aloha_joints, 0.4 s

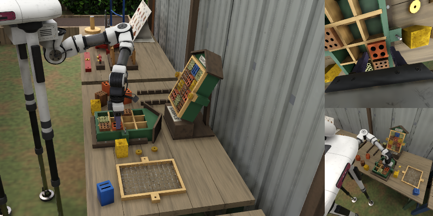R joints 12 105 101 119 82 73 -108, 388 -402 860, -1 0 -100, -34 -94 1, 62. Torso joints 618. Base. Camera -198 -1605 1730, 49 71 -51, 84 -54 6
[0.210, 1.824, 1.769, 2.069, 1.430, 1.272, -1.888, 0.57, 0.618, 0.000, 0.000, 0.000]

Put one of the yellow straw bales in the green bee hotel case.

[0.419, 1.832, 1.744, 1.836, 1.357, 1.339, -1.907, 0.59, 0.618, 0.000, 0.000, 0.000]
